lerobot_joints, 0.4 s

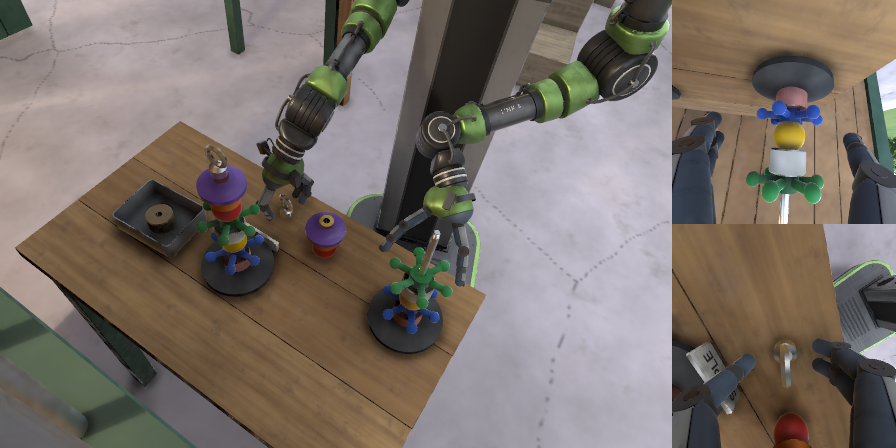R joints 11 -26 104 -19 -41 -150, 333 -293 32, 0 0 -100, -86 51 0, 62, tips 0 -40 146, 12 39 147, -12 38 147. L joints -57 -12 90 -64 -87 -13, 428 13 107, 80 -16 -58, 19 98 0, 126, tips 0 75 145, 12 -75 147, -12 -74 147. Torso joints 756. Base. Camera 945 -41 880, -57 -13 -81, -29 96 5
{"right_j1.pos": 10.8, "right_j2.pos": -26.1, "right_j3.pos": 103.8, "right_j4.pos": -19.2, "right_j5.pos": -41.2, "right_j6.pos": -149.7, "right_grip.pos": 49, "right_thumb_x.pos": 0.0, "right_thumb_y.pos": -40.2, "right_thumb_z.pos": 145.6, "right_index_x.pos": 11.5, "right_index_y.pos": 38.5, "right_index_z.pos": 146.5, "right_middle_x.pos": -11.5, "right_middle_y.pos": 38.4, "right_middle_z.pos": 146.5, "left_j1.pos": -57.3, "left_j2.pos": -11.7, "left_j3.pos": 89.8, "left_j4.pos": -63.9, "left_j5.pos": -86.5, "left_j6.pos": -12.7, "left_grip.pos": 100, "left_thumb_x.pos": 0.0, "left_thumb_y.pos": 75.3, "left_thumb_z.pos": 145.2, "left_index_x.pos": 11.5, "left_index_y.pos": -74.9, "left_index_z.pos": 146.7, "left_middle_x.pos": -11.5, "left_middle_y.pos": -74.0, "left_middle_z.pos": 146.9, "t1.pos": 756.1, "forward.pos": 0.0, "left.pos": 0.0, "turn_left.pos": 0.0}

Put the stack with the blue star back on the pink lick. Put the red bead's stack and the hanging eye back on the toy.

{"right_j1.pos": 10.8, "right_j2.pos": -25.3, "right_j3.pos": 101.2, "right_j4.pos": -20.1, "right_j5.pos": -39.2, "right_j6.pos": -148.5, "right_grip.pos": 49, "right_thumb_x.pos": 0.0, "right_thumb_y.pos": -39.7, "right_thumb_z.pos": 144.9, "right_index_x.pos": 11.5, "right_index_y.pos": 38.9, "right_index_z.pos": 146.6, "right_middle_x.pos": -11.5, "right_middle_y.pos": 38.8, "right_middle_z.pos": 146.6, "left_j1.pos": -71.4, "left_j2.pos": -10.6, "left_j3.pos": 84.7, "left_j4.pos": -65.6, "left_j5.pos": -82.0, "left_j6.pos": -9.9, "left_grip.pos": 100, "left_thumb_x.pos": 0.0, "left_thumb_y.pos": 75.2, "left_thumb_z.pos": 145.3, "left_index_x.pos": 11.5, "left_index_y.pos": -73.7, "left_index_z.pos": 146.9, "left_middle_x.pos": -11.5, "left_middle_y.pos": -74.2, "left_middle_z.pos": 147.0, "t1.pos": 756.1, "forward.pos": 0.0, "left.pos": 0.0, "turn_left.pos": 0.0}
